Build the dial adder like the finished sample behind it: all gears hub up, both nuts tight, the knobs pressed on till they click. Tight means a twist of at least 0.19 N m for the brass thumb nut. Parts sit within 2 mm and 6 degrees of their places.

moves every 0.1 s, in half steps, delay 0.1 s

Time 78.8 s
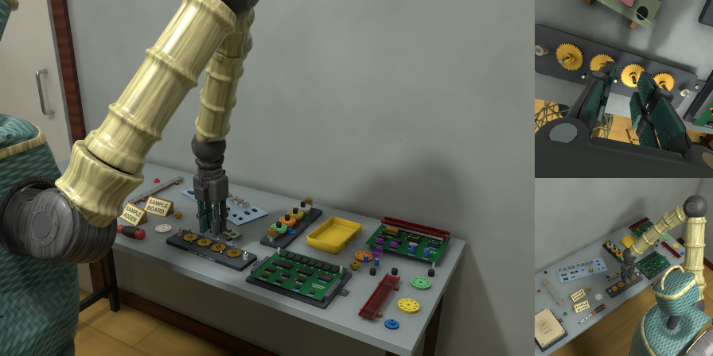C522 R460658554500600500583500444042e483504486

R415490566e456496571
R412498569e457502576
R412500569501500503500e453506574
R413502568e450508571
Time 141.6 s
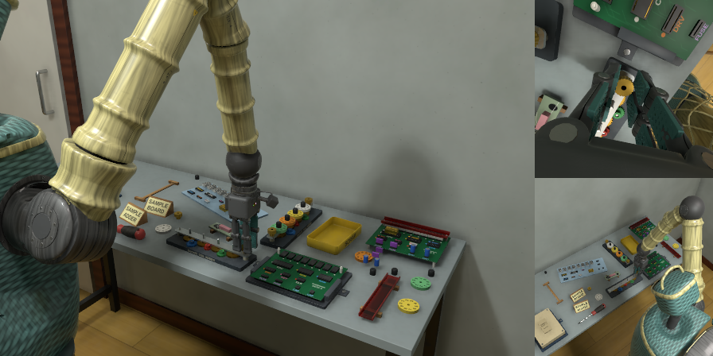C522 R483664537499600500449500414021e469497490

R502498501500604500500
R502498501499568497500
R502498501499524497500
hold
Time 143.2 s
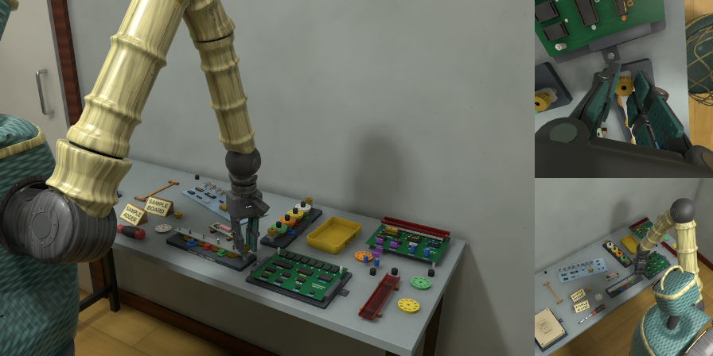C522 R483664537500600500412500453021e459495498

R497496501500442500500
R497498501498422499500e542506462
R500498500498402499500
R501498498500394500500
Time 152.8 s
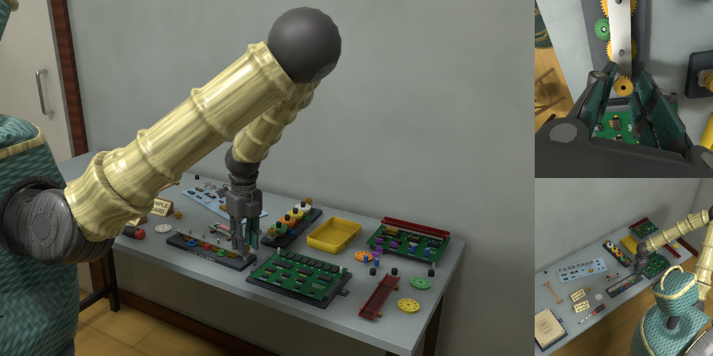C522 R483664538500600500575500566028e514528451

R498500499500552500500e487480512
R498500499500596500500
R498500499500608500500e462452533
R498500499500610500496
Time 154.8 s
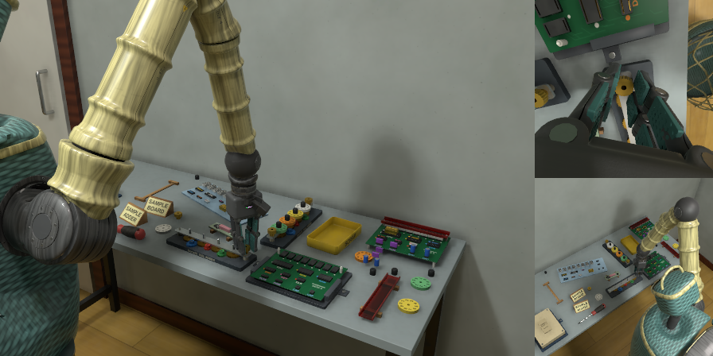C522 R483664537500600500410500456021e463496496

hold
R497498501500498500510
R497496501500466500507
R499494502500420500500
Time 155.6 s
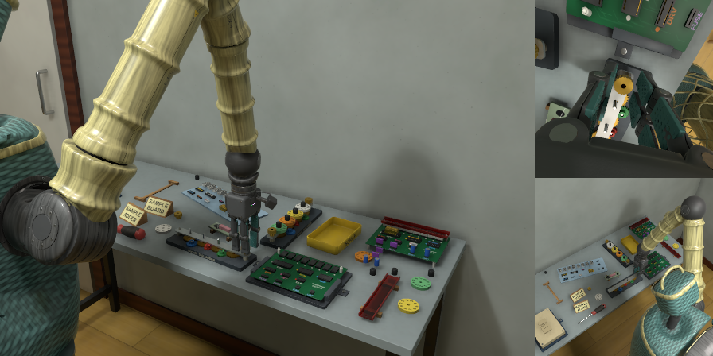C522 R483664537500600500456500410028e472497487

R500500500501392498500
R500500500500392500500
R500500500498392499500e573544436
R498500499500392500500
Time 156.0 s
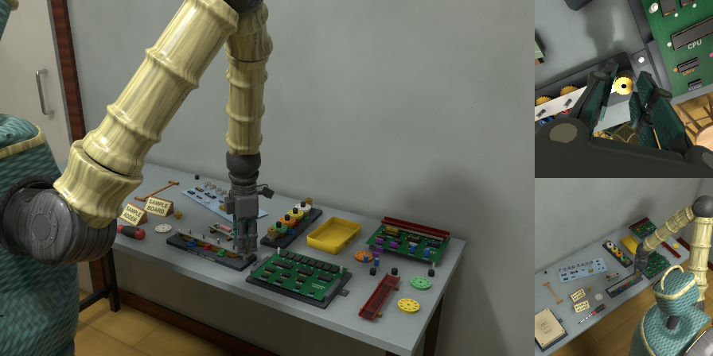C522 R483663537500600500538500407028e487504473

R498500499500392500500e567552442
R500500500501390498500
R499502502501392498500e558554453
R497500501500390500500
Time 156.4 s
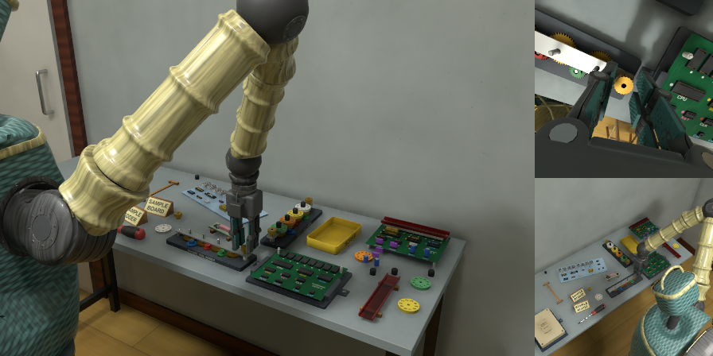C522 R484663537500600500594500466028e502515460

R500500500500392500500e547552460
R500500500501392498500e541550466
R498502499501392498500
R497502501500394500489e532544478
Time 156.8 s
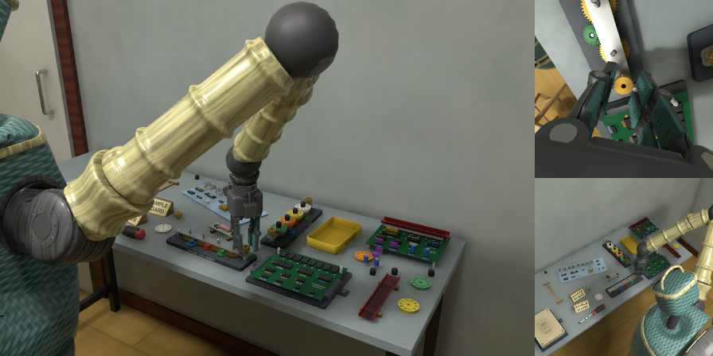C522 R484663538500600500589500546028e513527451

R498502499500452500500
R500502500500536500500e490488509
R498500499498588499500e474466524
R498500499498604499500
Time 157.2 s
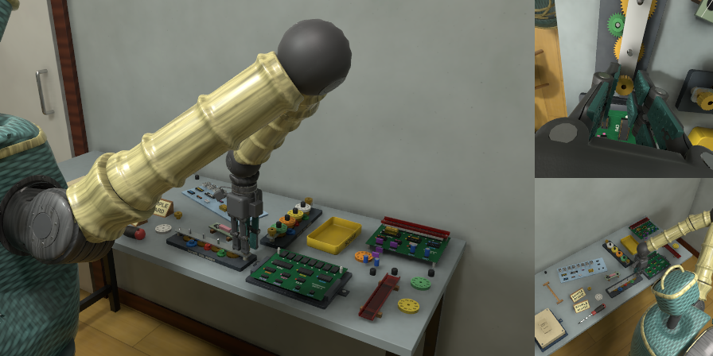C522 R484664538500600500570500571021e515530449

R498500499500608500500e462452533
R498500499499610502500
R498500499499610502500e452448542
R498500499500610500500e446446546
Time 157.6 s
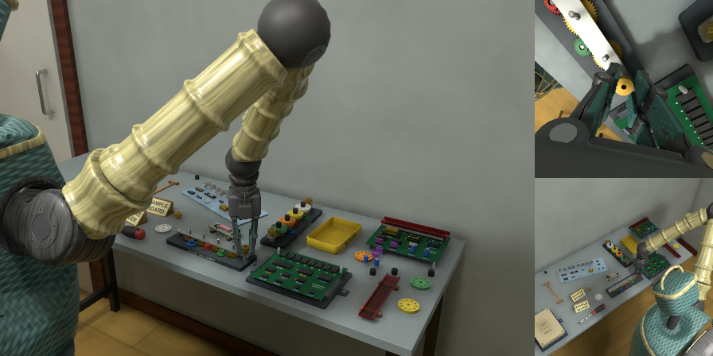C522 R484664537500600500600500499020e508521456

R498500499498612499500
R498498499497610501500e435446559
R498498499499610502500e433450560
R498498499500610500500e427452562
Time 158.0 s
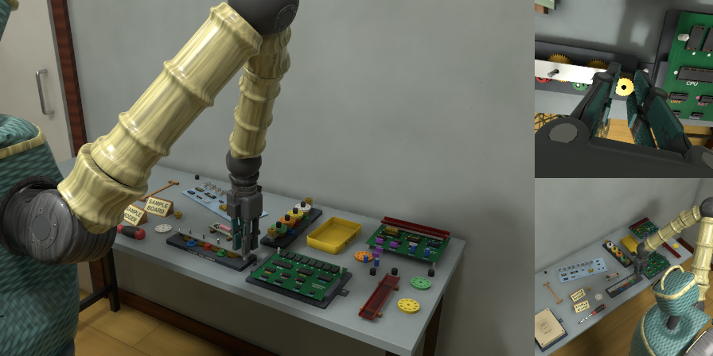C522 R484664537500600500566500425020e495509467

R498498499498610499500
R497498501498610499500e424464565
R499498502498610499500
R499498502500610500500
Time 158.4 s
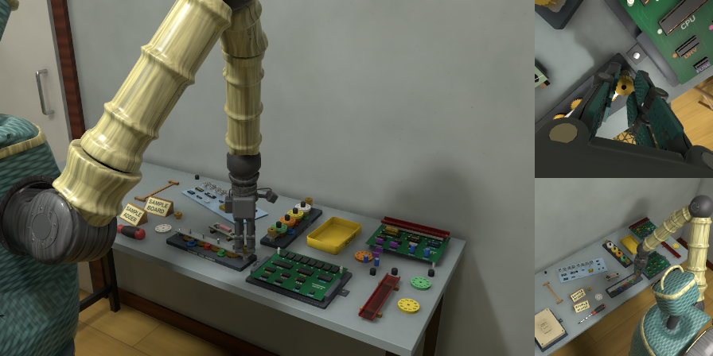C522 R483664537500600500489500401020e480500481

R499498502500610500500e435480555
R499498502500610500500
R499496502500566500510
R499496502499478497508e505500491
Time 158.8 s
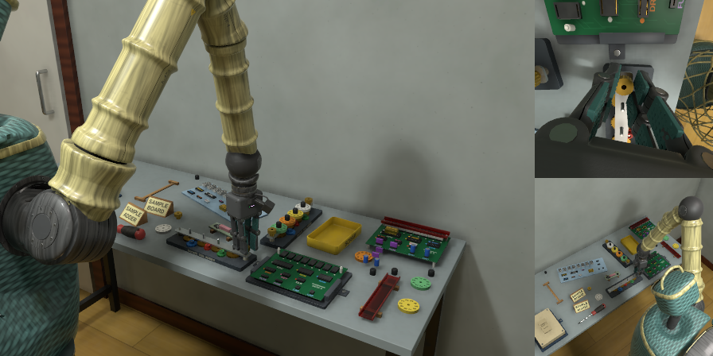C522 R483664537499600500418500442020e467496492

R500496500499414497500
R501498498500392500500
R501498498500390500500e567520442
R498498499500390500500
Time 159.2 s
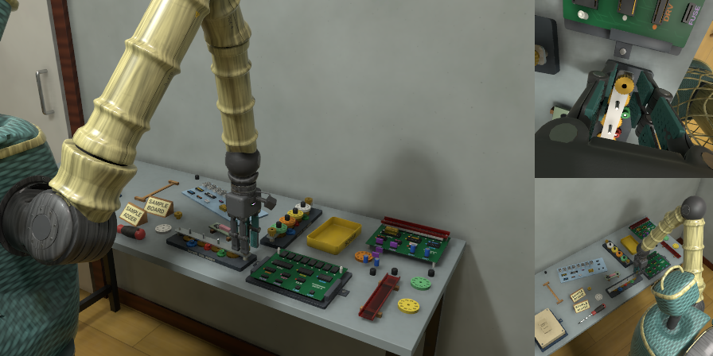C522 R483664537500600500450500413028e472497486

R498500499501390498500e570532439
R500500500501390498500
R500500500500392500500e575546436
R500500500498392499500e574552438
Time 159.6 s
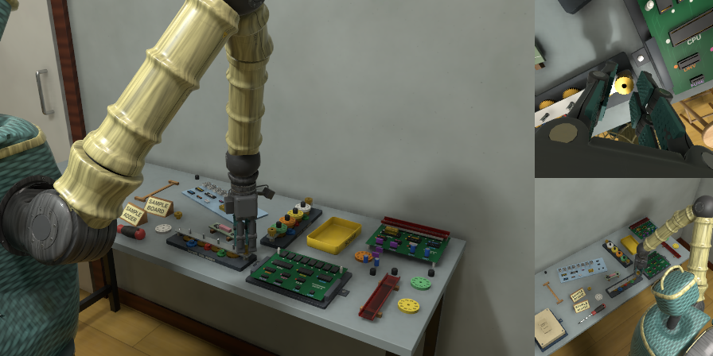C522 R483663537500600500532500405028e488504473

R500502500501390498500
R498500499500390500500e563554447
R498500499500392500500e559556452
R500500500501392498500e550554459
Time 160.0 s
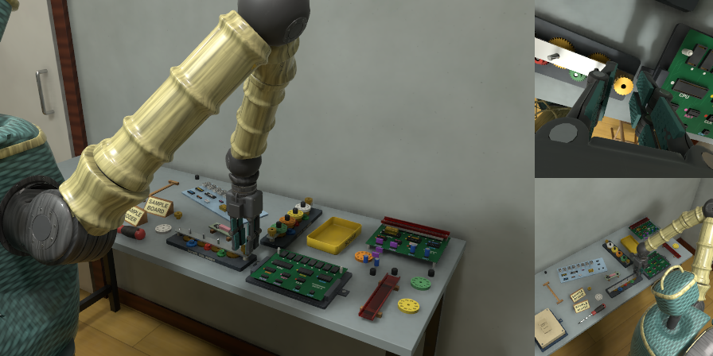C522 R483663537500600500592500460028e503516460

R499500502501392498500
R497500501500394500500e540548468
R498502499500396500500e537550471
R500502500500396500500e533546476
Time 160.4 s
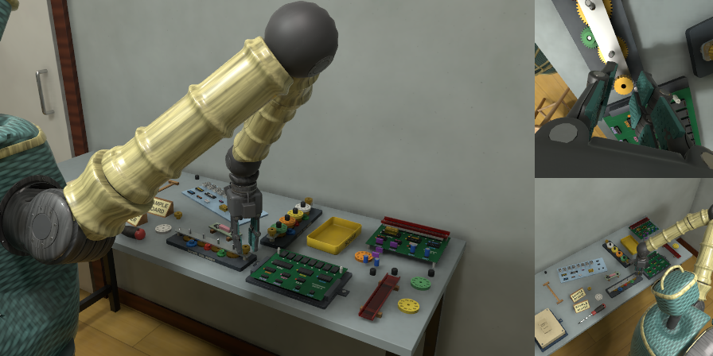C522 R483663538500600500592500540028e513527451

R499502502501408498500
R497502501501448498500e512520492
R497500501
hold
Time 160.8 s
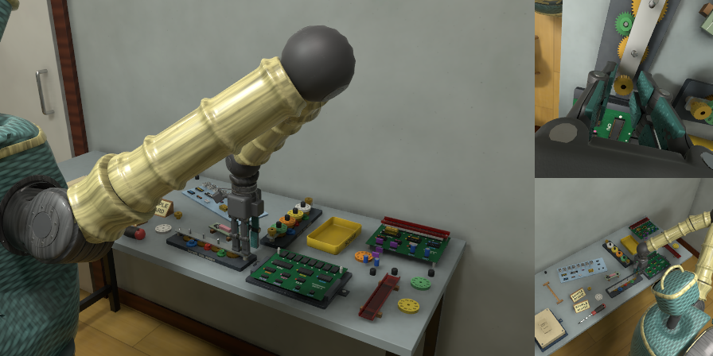C522 R484664538500600500551500586028e518534448

R500498500500500500500
hold
hold
hold
R500500500500544500489
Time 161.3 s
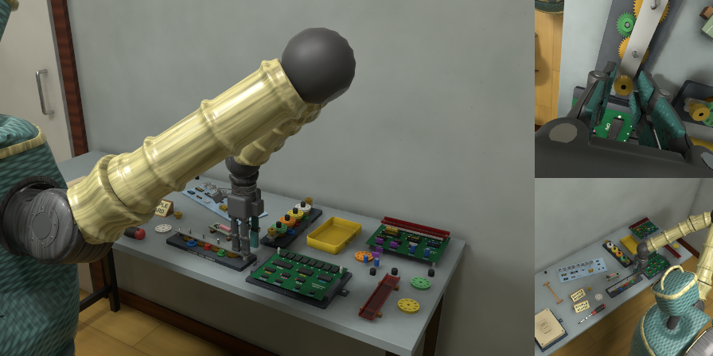C522 R484664538500600500551500586028e518534447

R500500500499588502500e477466521
R497498501500604500500e474462524
R497498501500604500500
R497498501499606502500e463454531
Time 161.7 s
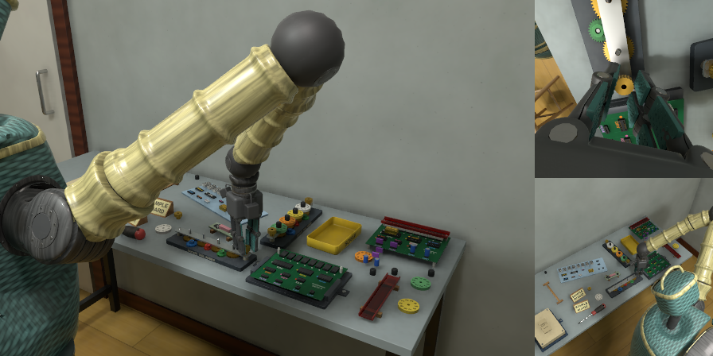C522 R484664537500600500592500540022e514528451

R499498502499608502494e459452534
R500498500500610500500e454450538
R500498500500610500500
R500498500500610500500e441446550
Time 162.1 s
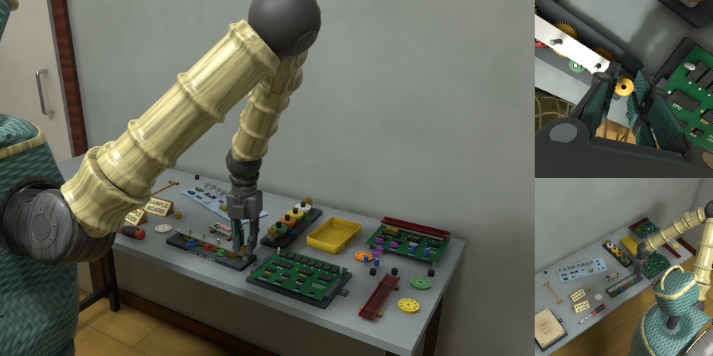C522 R484664537500600500592500460022e505518458

R499498502498610499500
R499498502498608499500e433450560
R499498502500608500500
R500496500500610500500
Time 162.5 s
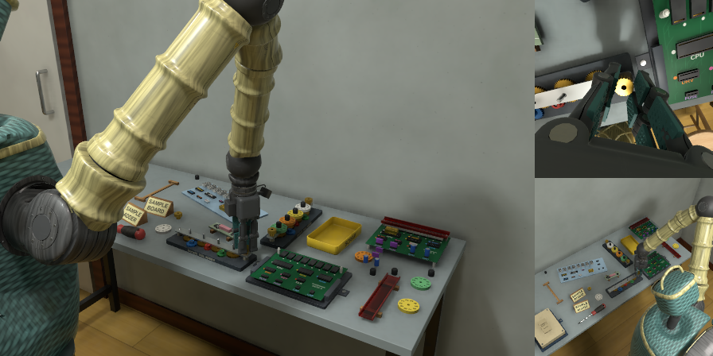C522 R483664537500600500532500405021e492507471

R499496502500610500500e427462562
R499496502498608499500
R499496502500608500500e431474558
R499496502500610500500
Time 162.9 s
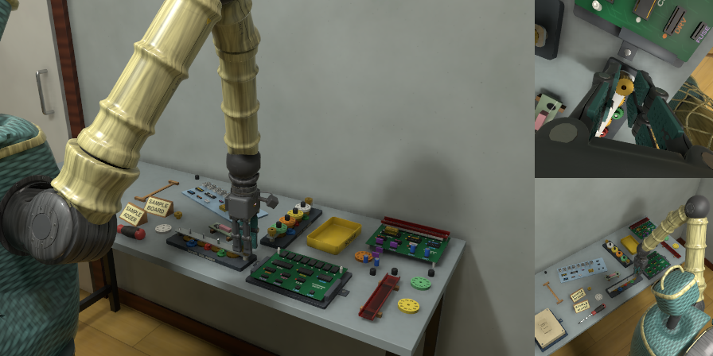C522 R483664537500600500451500413020e477499484

R499496502500604500510e442484547
R499496502499534497507
R499496502499446497500e522504474
R499498497500400500500
